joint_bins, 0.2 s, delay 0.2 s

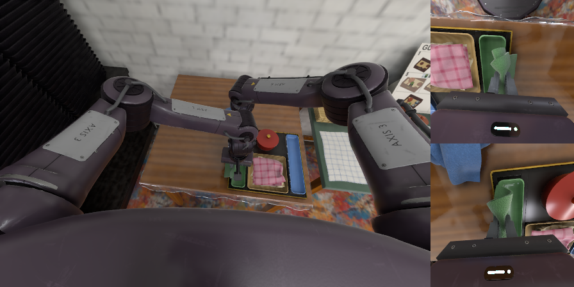R joints 85 6 -125 60 -58 15 -26, 537 -72 767, -7 0 -100, -8 -100 0, 13. L joints 76 -1 -111 80 -66 -14 165, 404 -63 765, 7 0 -100, 12 99 1, 12. Torso joints 739. Base. Head 3 60. Camera 124 3 1432, 50 3 -87, 5 -100 0

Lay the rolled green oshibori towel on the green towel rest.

125 130 126 127 131 127 125 25 122 123 129 119 129 126 124 24 128 128 128 128 128 128
